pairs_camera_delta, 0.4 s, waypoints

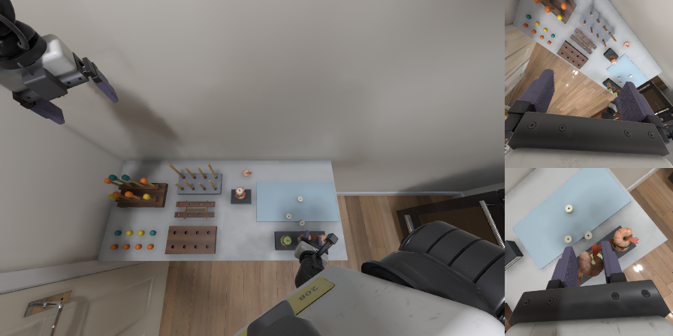R 218 262 674, 31 -28 91, 88 44 -17, 36. L -333 -130 360, 0 36 93, 86 -47 18, 94. Base. Head -30 69. Camera 925, 0 -36 -93

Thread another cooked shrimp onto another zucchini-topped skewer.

R: position x=+0 y=+11 z=+28 grip=-2 | base forward=+0 left=+0 turn_left=+0.0
